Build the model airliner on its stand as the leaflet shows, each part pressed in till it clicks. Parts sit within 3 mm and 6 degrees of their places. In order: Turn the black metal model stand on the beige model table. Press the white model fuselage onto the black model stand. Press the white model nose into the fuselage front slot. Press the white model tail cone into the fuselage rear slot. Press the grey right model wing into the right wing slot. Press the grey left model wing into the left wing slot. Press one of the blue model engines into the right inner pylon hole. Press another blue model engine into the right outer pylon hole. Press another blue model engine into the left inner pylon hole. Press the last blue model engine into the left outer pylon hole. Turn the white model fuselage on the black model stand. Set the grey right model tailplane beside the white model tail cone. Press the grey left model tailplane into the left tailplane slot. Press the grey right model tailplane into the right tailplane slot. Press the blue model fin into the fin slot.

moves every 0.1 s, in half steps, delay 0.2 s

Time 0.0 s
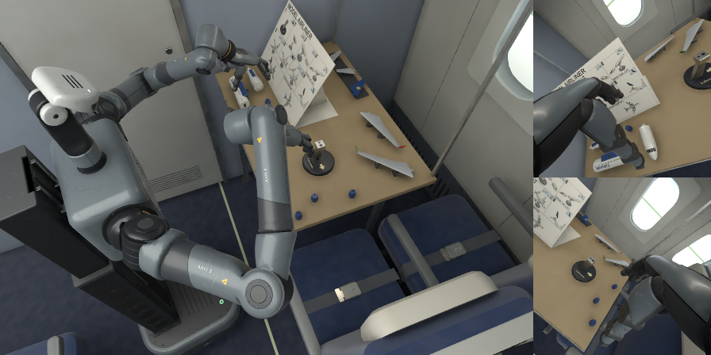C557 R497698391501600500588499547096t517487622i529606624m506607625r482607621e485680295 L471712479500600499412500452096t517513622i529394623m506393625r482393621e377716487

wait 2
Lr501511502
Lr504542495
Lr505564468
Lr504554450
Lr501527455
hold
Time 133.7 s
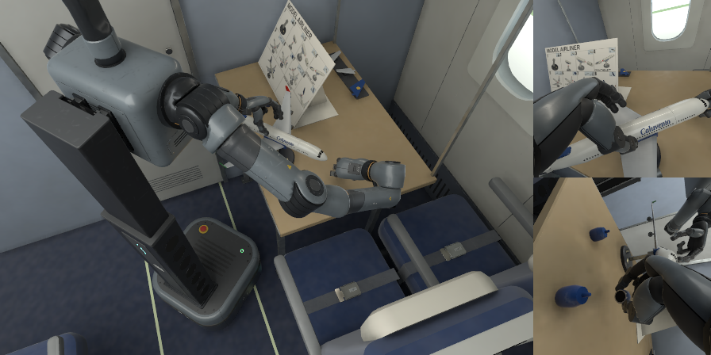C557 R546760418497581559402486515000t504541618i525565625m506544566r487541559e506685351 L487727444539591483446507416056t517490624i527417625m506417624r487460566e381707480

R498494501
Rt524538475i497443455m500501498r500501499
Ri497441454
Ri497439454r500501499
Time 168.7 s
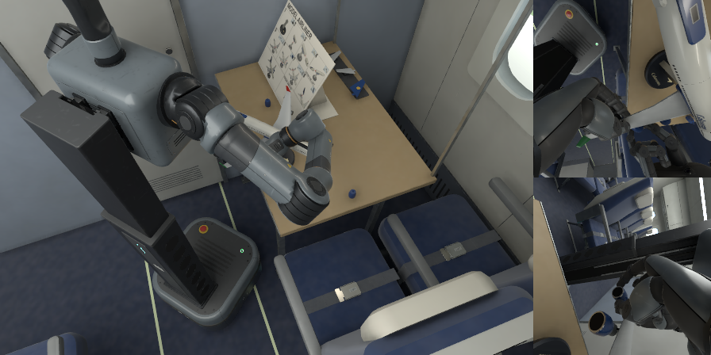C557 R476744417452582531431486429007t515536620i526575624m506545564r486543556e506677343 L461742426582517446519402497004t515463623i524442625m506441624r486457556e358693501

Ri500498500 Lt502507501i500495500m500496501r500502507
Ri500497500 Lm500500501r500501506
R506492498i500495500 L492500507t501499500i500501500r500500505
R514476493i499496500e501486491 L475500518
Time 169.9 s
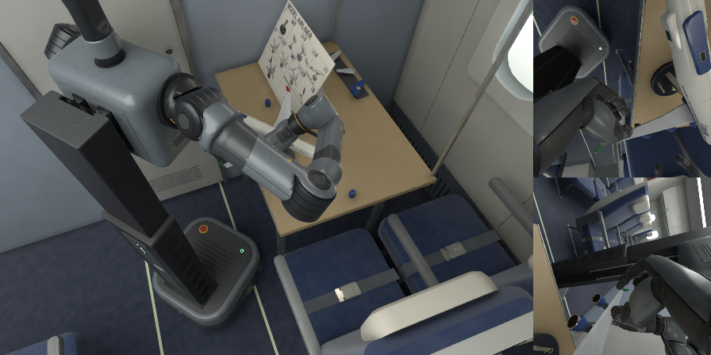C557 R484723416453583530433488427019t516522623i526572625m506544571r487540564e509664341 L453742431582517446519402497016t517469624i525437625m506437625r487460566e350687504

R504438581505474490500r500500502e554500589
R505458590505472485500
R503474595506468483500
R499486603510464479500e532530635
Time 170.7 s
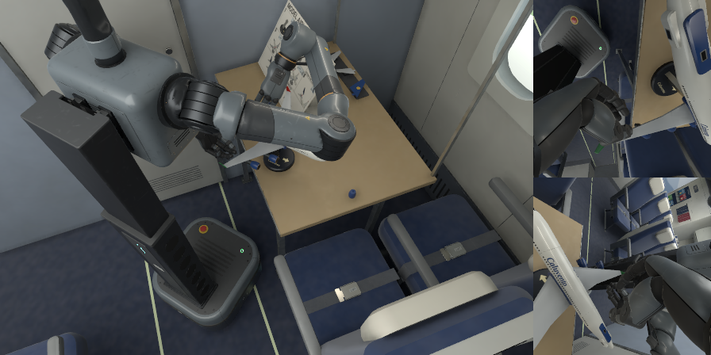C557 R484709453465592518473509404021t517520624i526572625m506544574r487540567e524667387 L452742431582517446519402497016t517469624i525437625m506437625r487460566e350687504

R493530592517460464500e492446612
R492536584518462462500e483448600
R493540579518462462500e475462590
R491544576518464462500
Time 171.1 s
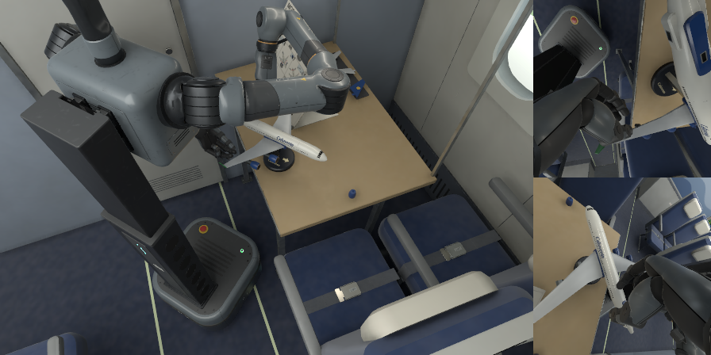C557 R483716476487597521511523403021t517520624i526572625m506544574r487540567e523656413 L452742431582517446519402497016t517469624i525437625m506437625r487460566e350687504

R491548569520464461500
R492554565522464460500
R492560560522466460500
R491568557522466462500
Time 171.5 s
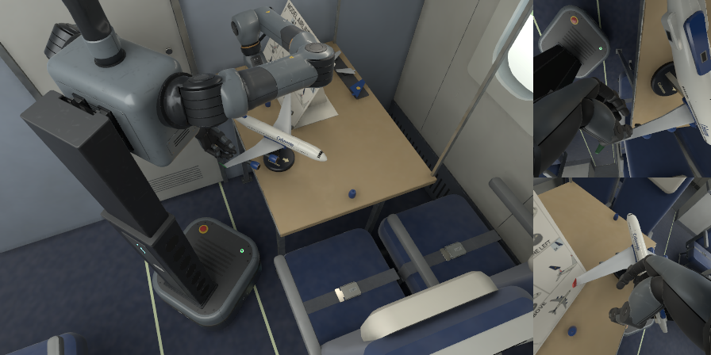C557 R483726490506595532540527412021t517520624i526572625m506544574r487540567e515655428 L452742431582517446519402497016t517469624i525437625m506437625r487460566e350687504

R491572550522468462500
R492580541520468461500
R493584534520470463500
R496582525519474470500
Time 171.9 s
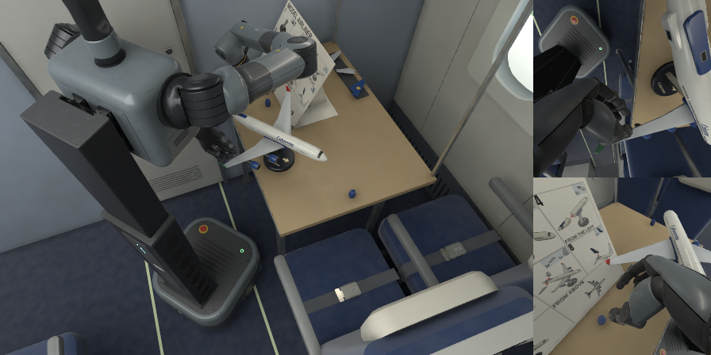C557 R482741502523584548567523429021t517520624i526572625m506544574r487540567e505659440 L452742431582517446519402497016t517469624i525437625m506437625r487460566e350687504

R497574514516478475500
R496562506512484481500
R496546501510490486500
R497526499
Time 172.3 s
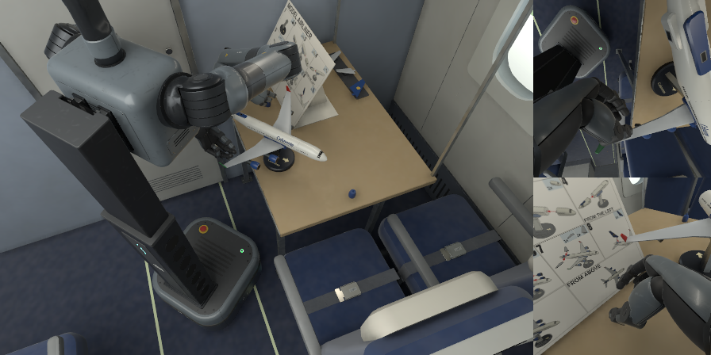C557 R482757507530572563582514445021t517520624i526572625m506544574r487540567e496667445 L452742431582517446519402497016t517469624i525437625m506437625r487460566e350687504

R497508499502498499500
hold
hold
hold
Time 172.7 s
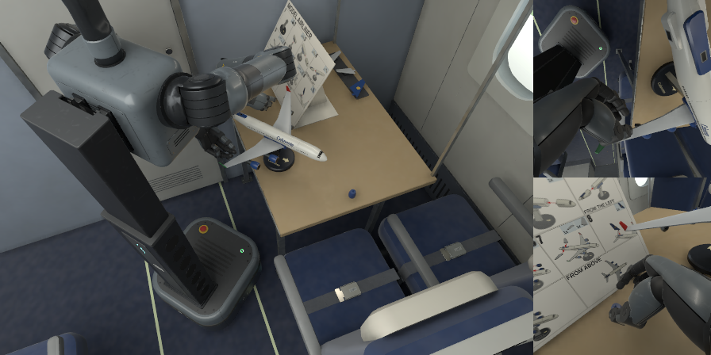C557 R482758507531570565583513446021t517520624i526572625m506544574r487540567e494669445 L452742431582517446519402497016t517469624i525437625m506437625r487460566e350687504

hold
R499502498
R501502497
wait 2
R492506507500502500500
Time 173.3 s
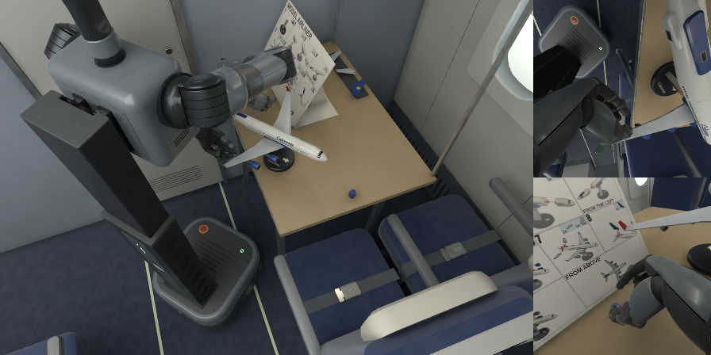C557 R482759507531570565583513446021t517520624i526572625m506544574r487540567e494669445 L452742431582517446519402497016t517469624i525437625m506437625r487460566e350687504

R488514513500504500500
R489520510
R498520507
R501522504
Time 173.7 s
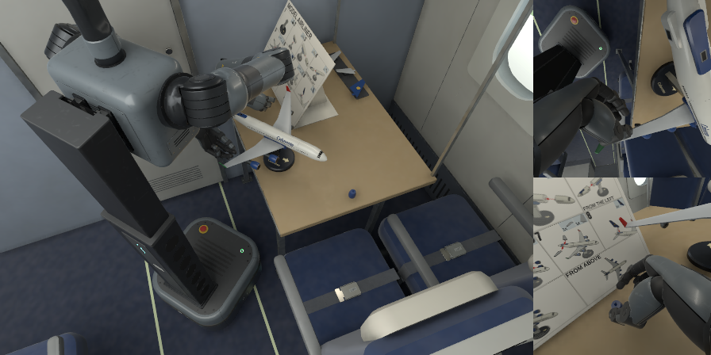C557 R480761508532570564582513445021t517520624i526572625m506544574r487540567e491672446 L452742431582517446519402497016t517469624i525437625m506437625r487460566e350687504

R503522503
R501522502
R501518504e487506505
hold
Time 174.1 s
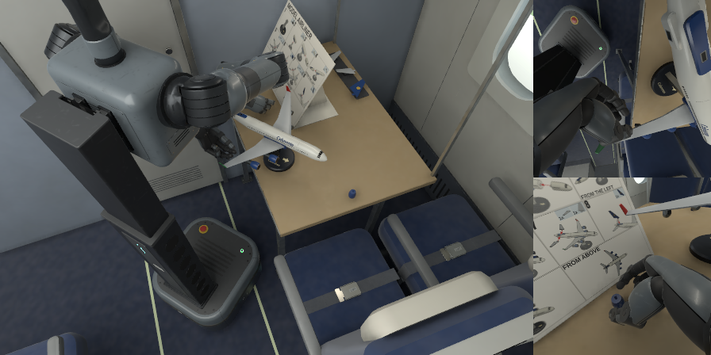C557 R480766509532570564582513445021t517520624i526572625m506544574r487540567e488675446 L452742431582517446519402497016t517469624i525437625m506437625r487460566e350687504

hold
hold
R502500499t500505500i500496500
hold
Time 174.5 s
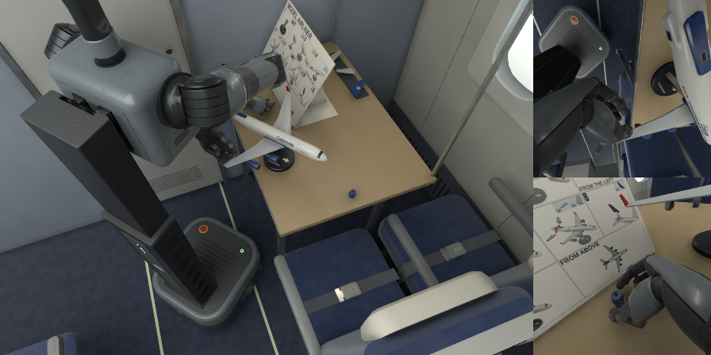C557 R481767510532570564582513445021t517520624i526572625m506544574r487540567e487675446 L452742431582517446519402497016t517469624i525437625m506437625r487460566e350687504

Rt500505500
Rt500504500i500496500
Rt500504500i500496500
Rt500504500
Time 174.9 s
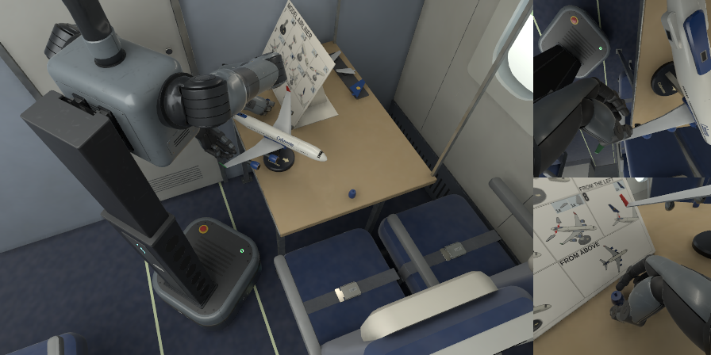C557 R481767510532570564582513445014t517525624i525568625m506544574r487540567e487675446 L452742431582517446519402497016t517469624i525437625m506437625r487460566e350687504

Rt500504500i500496500
Rt500504500i500496500
Rt500501500i500499500
Rt500503499i500498499m500500499r500500498
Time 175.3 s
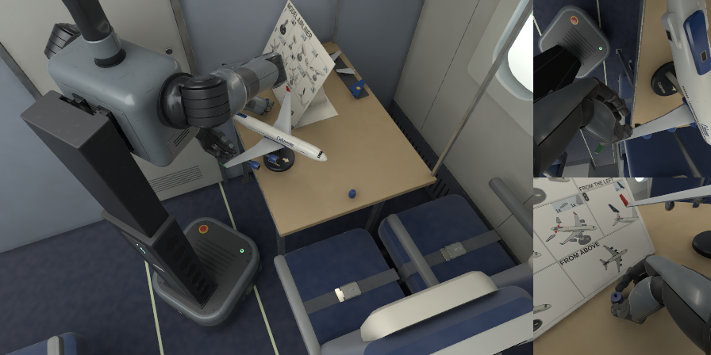C557 R481767510532570564582513445008t517529624i525564625m506544574r487540567e487675446 L452742431582517446519402497016t517469624i525437625m506437625r487460566e350687504

R500496500m500500497r500500497
R500488500t500505499i499495499
R500476500m500500497r500500497
R499466498m500500497
R500460500r500501498
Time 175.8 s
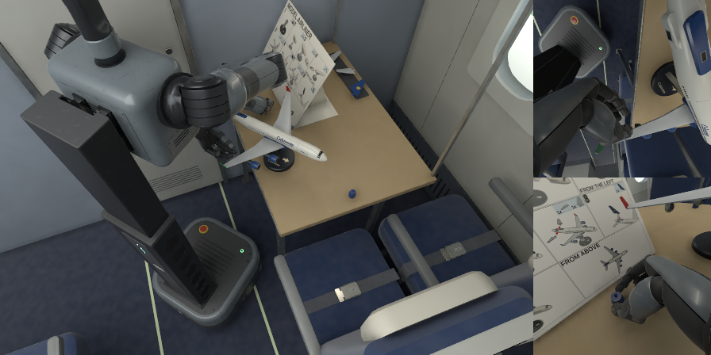C557 R481765510532570564582513445007t516530624i525564625m506544572r487540564e488673447 L452742431582517446519402497016t517469624i525437625m506437625r487460566e350687504

R500462500
R500472500
hold
hold
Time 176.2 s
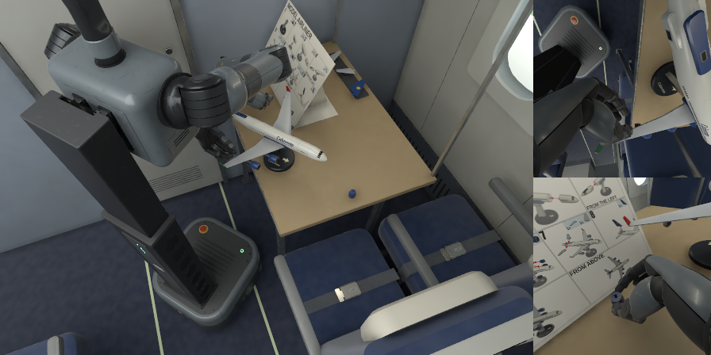C557 R481758509532570564582513445007t516530624i525564625m506544569r487541562e492668447 L452742431582517446519402497016t517469624i525437625m506437625r487460566e350687504

hold
R501476497498500501500
R502450495494500502500
R507432491491500503500
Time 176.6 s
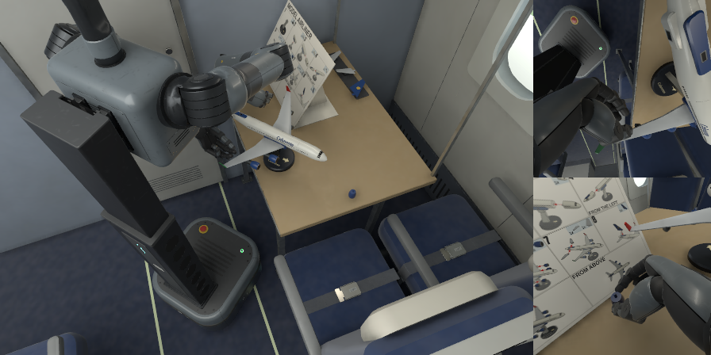C557 R481755509531570564582513445007t516530624i525564625m506544569r487541562e493667447 L452742431582517446519402497016t517469624i525437625m506437625r487460566e350687504

R512424485487500505500
R520420480485498506500t502505499r500500499
R528422473482498504500
R533424467481500507500
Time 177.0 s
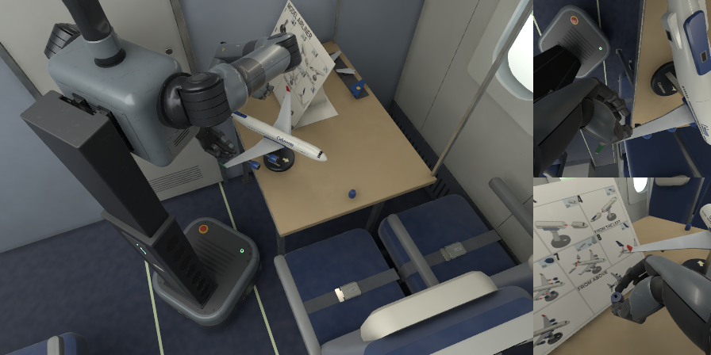C557 R483740506529577557582511444007t516530624i525564625m506544569r487541562e501655444 L452742431582517446519402497016t517469624i525437625m506437625r487460566e350687504

R539430462479500508500
R545438460479498508500
R550444456479498508500
R556450450477500508500
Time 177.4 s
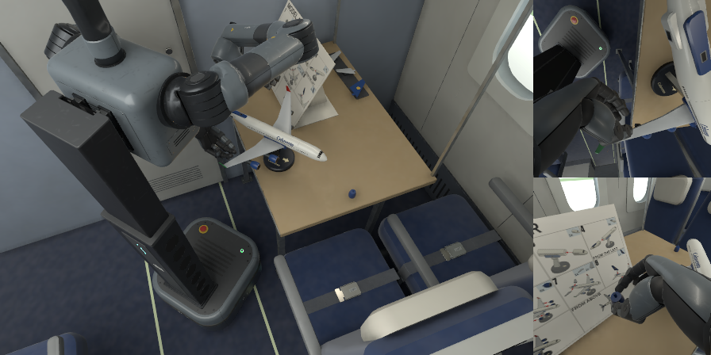C557 R490726499524585547582508444007t517530624i525564625m506544569r487541561e511643436 L452742431582517446519402497016t517469624i525437625m506437625r487460566e350687504

R562454443476500509500
R568462437472500510500
R574468435471498508500
R577476431471498508500
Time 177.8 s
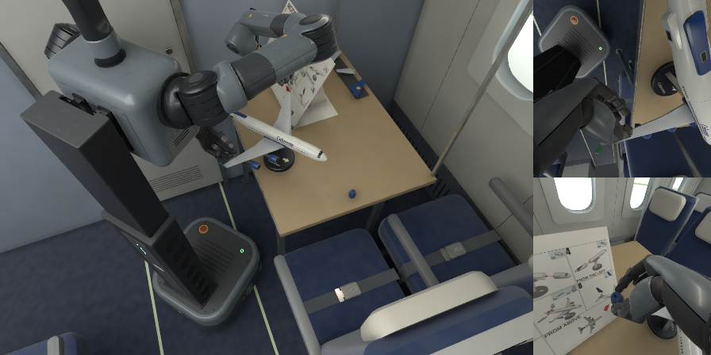C557 R504715485517594530583503444007t517530624i525564625m506544569r487541561e519634421 L452742431582517446519402497016t517469624i525437625m506437625r487460566e350687504

R578486429472498510500
R578496429472500510500
R579502431472500510500
R579512431470498511500
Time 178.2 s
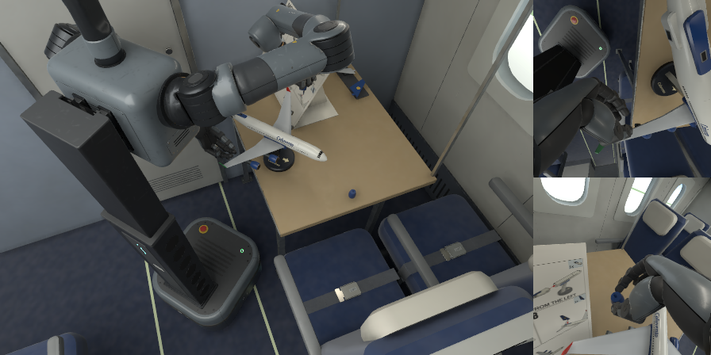C557 R519712471510599512583498445007t517530624i525564625m506544569r487541561e524629405 L452742431582517446519402497016t517469624i525437625m506437625r487460566e350687504

R577520431472498510500
R573530433472498510500
R571540433472498510500
R567550439473498508500
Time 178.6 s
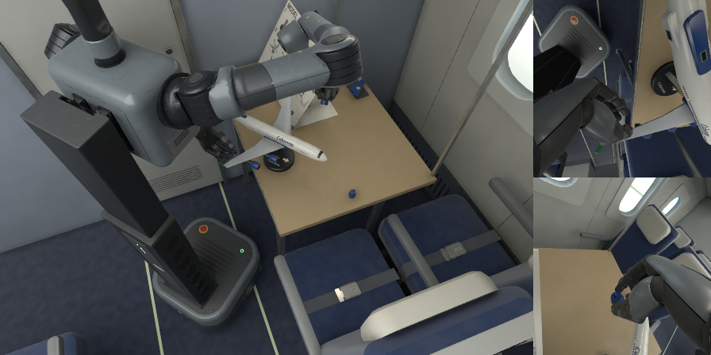C557 R535715456502600491584493447007t517530624i525564625m506544569r487541561e526630395 L452742431582517446519402497016t517469624i525437625m506437625r487460566e350687504

R560556444475498507500
R550562452479498508500
R546568456479498508500
R539576460481498507500
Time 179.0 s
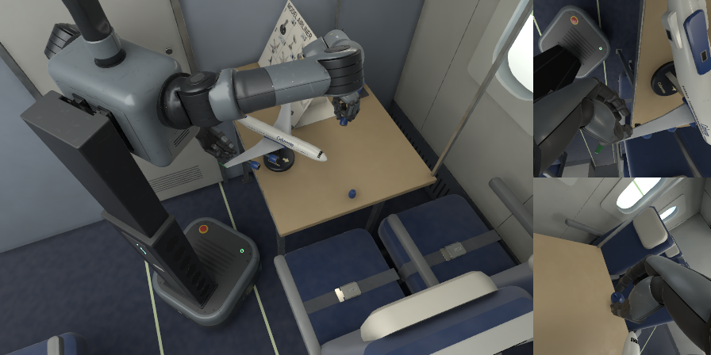C557 R550728441495595470586489450007t517530624i525564625m506544569r487541561e527635395 L452742431582517446519402497016t517469624i525437625m506437625r487460566e350687504

R533584467483500506500
R526586473485500506500
R518582479486498503500
R512570485490498502500
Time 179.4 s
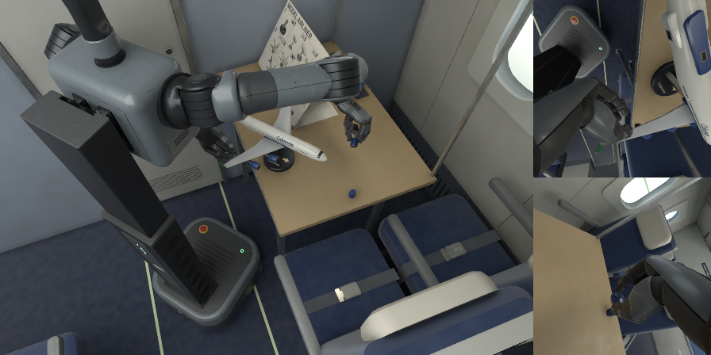C557 R558745433490590457587487452007t517530624i525564625m506544569r487541561e526645401 L452742431582517446519402497016t517469624i525437625m506437625r487460566e350687504

R505558492494498502500
R502544495496500501500
R501536496496500501500
R501532497
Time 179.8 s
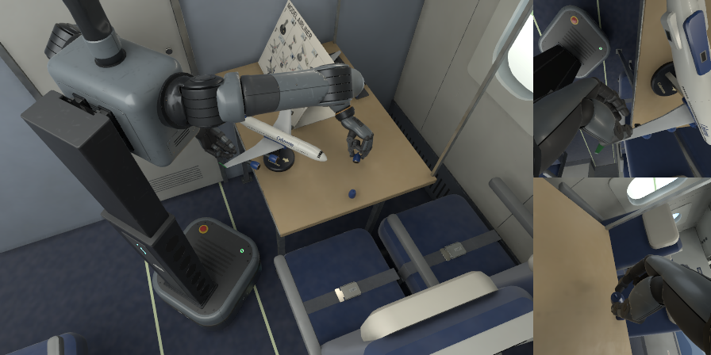C557 R559757430489587452587486453007t517530624i525564625m506544569r487541561e524655407 L452742431582517446519402497016t517469624i525437625m506437625r487460566e350687504

R501530497498498501500
R499518498
hold
hold
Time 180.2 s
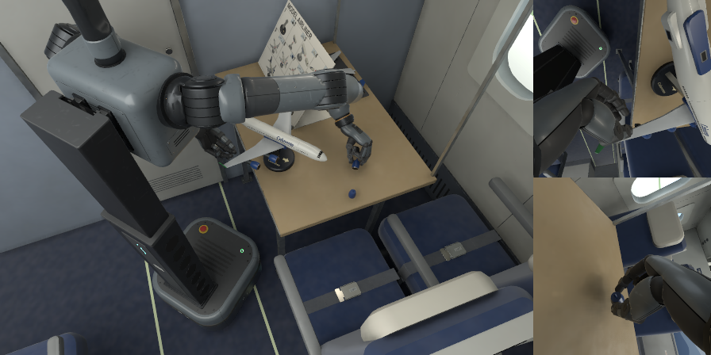C557 R559764429488586450588485454007t517530624i525564625m506544569r487541561e523660409 L452742431582517446519402497016t517469624i525437625m506437625r487460566e350687504

hold
hold
hold
R501498502
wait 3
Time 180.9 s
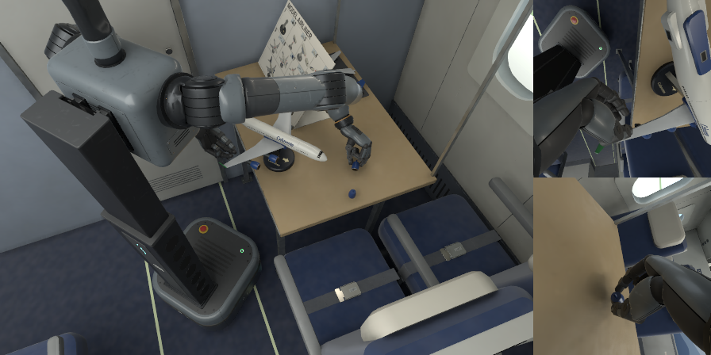C557 R560764430488586450588485454007t517530624i525564625m506544569r487541561e523660409 L452742431582517446519402497016t517469624i525437625m506437625r487460566e350687504

R500508500
R500516500t501503499i500497499
Rt500501500i500499500
Rt500499500i500501500
Rt500499500i500501500
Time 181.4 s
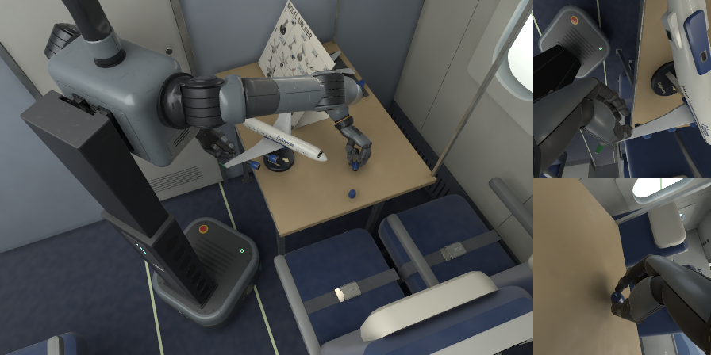C557 R559766430488586450588485454008t517530624i525564625m506544569r487541561e522662410 L452742431582517446519402497016t517469624i525437625m506437625r487460566e350687504

Rt500498500i500502500
Rt500497500i500503500
Rt500494500i500506500m500500501r500500501
Rt500493500m500500503r500499503
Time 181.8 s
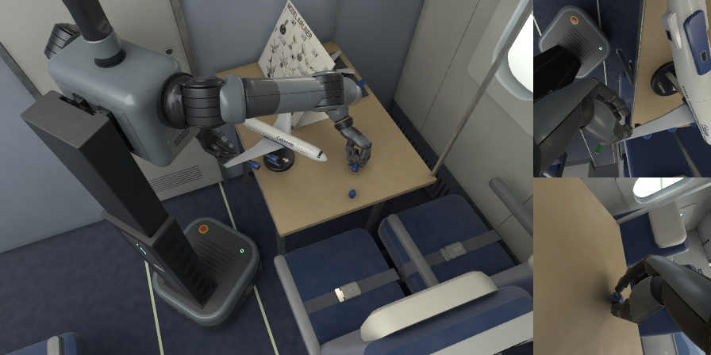C557 R559766430488586450588485454010t517528624i525566625m506544569r487541561e522662410 L452742431582517446519402497016t517469624i525437625m506437625r487460566e350687504

Ri500504500m500500504r500499504
Rm500500504r500499504
Rr500500503
Rm500500502
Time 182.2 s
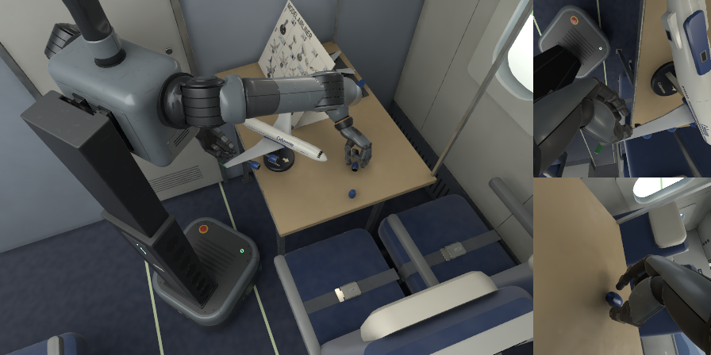C557 R560766430488586450588485454020t517521624i526571625m506544573r487540565e522662410 L452742431582517446519402497016t517469624i525437625m506437625r487460566e350687504

hold
R500486500
R500470500
R500462500
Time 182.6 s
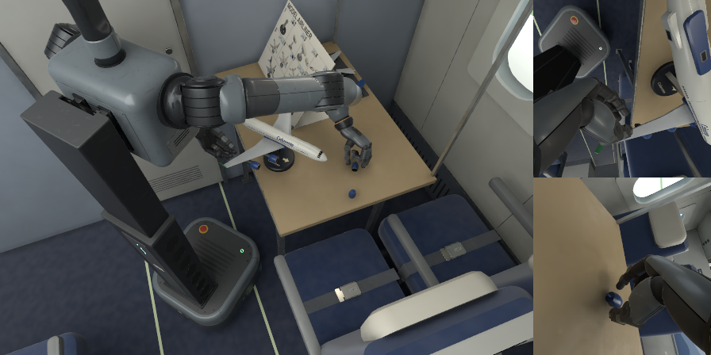C557 R560764430488586450588485454020t517521624i526572625m506544575r487540566e523661409 L452742431582517446519402497016t517469624i525437625m506437625r487460566e350687504

R499460498
R499464498
R500472500e504478501
R500484500
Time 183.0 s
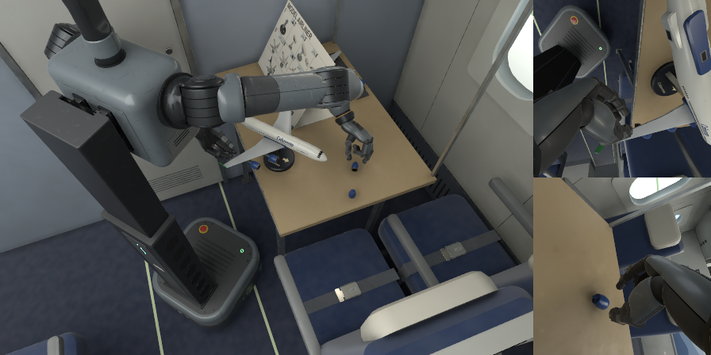C557 R559756430489586450588485454020t517521624i526572625m506544575r487540566e525655406 L452742431582517446519402497016t517469624i525437625m506437625r487460566e350687504

hold
hold
hold
R499500498509512501500 L503480497t500502500i500498500m500499500
R501498496518522502500 L507460495
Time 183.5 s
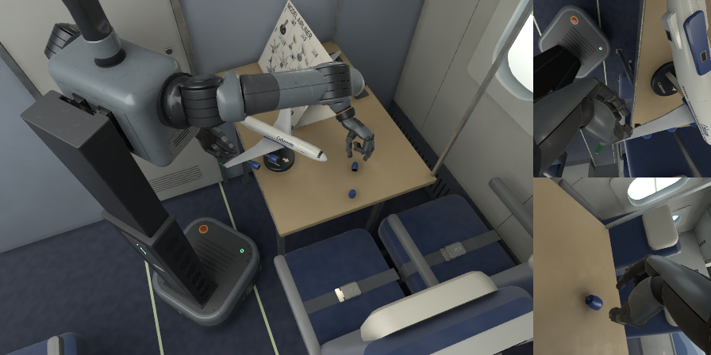C557 R560755430488586450588485454020t517521624i526572625m506544575r487540566e525652407 L452742431582517446519402497016t517469624i525437625m506437625r487460566e350687504

R504496492527534503500 L511452494
R502496489532542505500 L512450491
R502494487532548505500 L514444491
R501494485528550507500 L514438493
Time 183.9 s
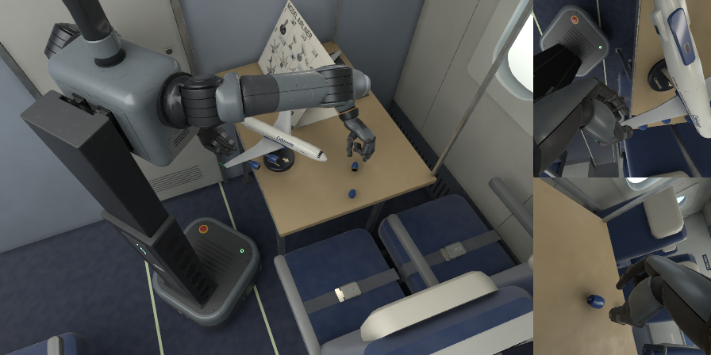C557 R559755429477593470575497433021t517521624i526572625m506544575r487540566e526651399 L454732430582517446519402497019t517471624i525435625m506436625r487460566e352686505

R499494485526552507500 L517430494e529480515
R499496485524552508500 L519422495
R499498485521554510500 L522414496
R499498485519554510500 L525408497
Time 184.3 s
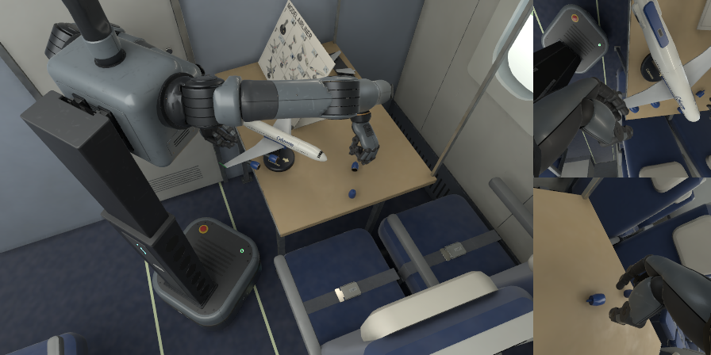C557 R559754427467594496549514414021t517521624i526572625m506544575r487540566e527650389 L457719429582517446519402497020t517471624i525435625m506436625r487460566e358682508

R499498485515554512500 L528402500
R499498485513556512500 L531398504
R497498486511556513500 L536398510
R496498489509556514500 L539402520
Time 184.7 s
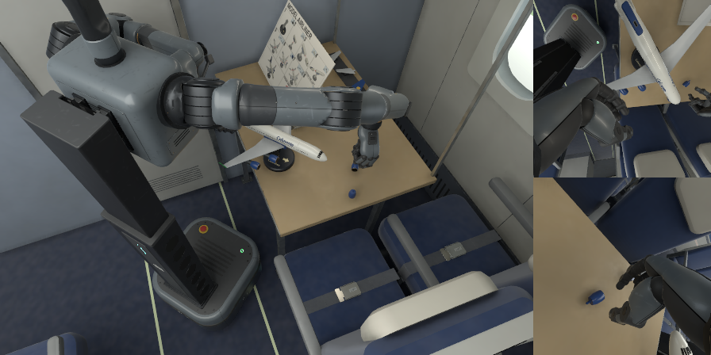C557 R559753425464590523509528404021t517521624i526572625m506544575r487540566e527651383 L463699428582518446519402497020t517471624i525435625m506436625r487460566e368675511

R496500489507556514500 L545408530
R496500489506556515500 L549418542501500497500
R496500489504556516500 L554442561505500496500
R495500491502554516500 L555470576507500495500
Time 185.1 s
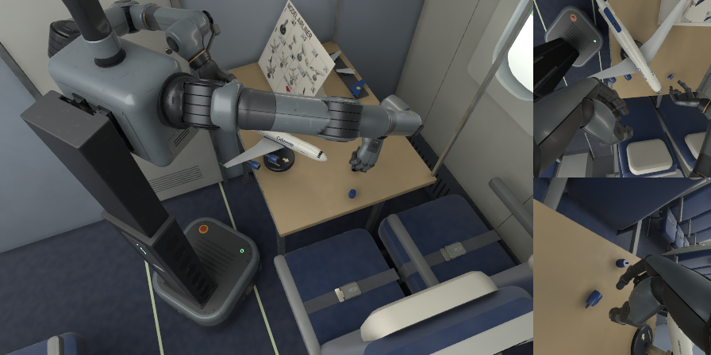C557 R558753423469585543466533412021t517521624i526572625m506544575r487540566e526654377 L472678433582517446519402497020t517471624i525435625m506436625r487460566e377666513

R495500491502554516500 L549514580508500493500
R493500494500556517500 L537552578508500493500
R493502494499556520500 L525578569506500493500
R496502495499554520500 L517590558507500495500
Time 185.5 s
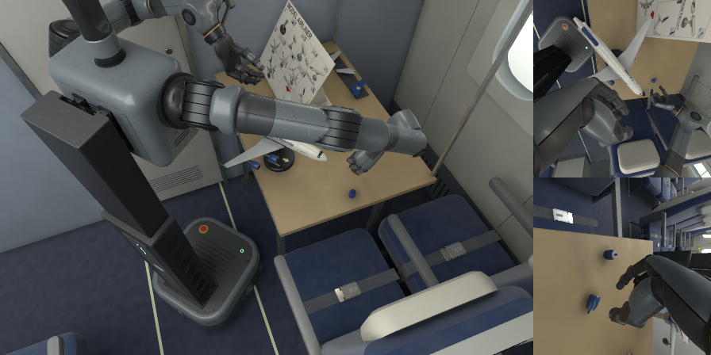C557 R558753422481581556426526438021t517521624i526572625m506544575r487540566e525656372 L484677451582517446515402491020t517471624i525435625m506436625r487460566e375666514

R496504495499554520500 L511600547507500495500
R496504495499554520500e494502479 L507600538505500496500
R497506497499554520500 L502596529
R496508499499554522500 L496590525502500499500
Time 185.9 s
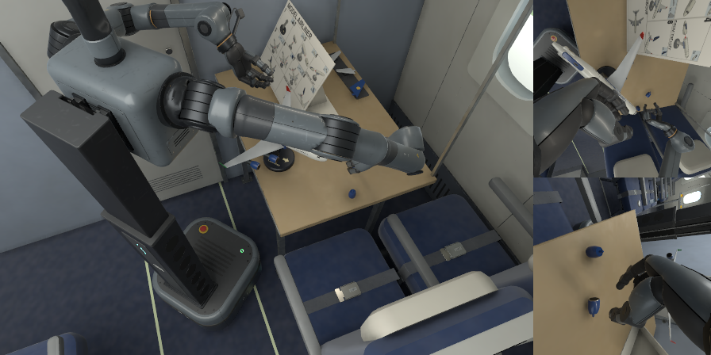C557 R557753421492580560406514468021t517521624i526572625m506544575r487540566e524658368 L486695461583517446512401488020t517471624i525435625m506436625r487460566e368675511

R496510501499554522500 L495582521504500499500
R499510504499552522500 L495572517
R499512504499548522500 L496564512
R498514507499544520500 L495556510
